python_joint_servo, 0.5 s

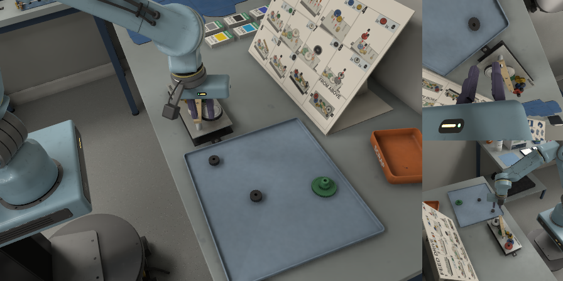R joints 33 23 19 106 -26 61 -88, 504 -153 118, 1 -1 -100, -88 48 -1, 25. Torso joints 405. Base. Camera 396 -674 589, 16 67 -73, 92 -36 -12
arm.servo_j([0.584, 0.401, 0.332, 1.844, -0.456, 1.069, -1.532])
arm.gripper.move(0.025)
torso.move(0.405)
base.move(0.000, 0.000, 0.000)

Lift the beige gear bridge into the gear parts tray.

arm.servo_j([0.421, 0.417, 0.385, 1.882, -0.474, 1.017, -1.417])
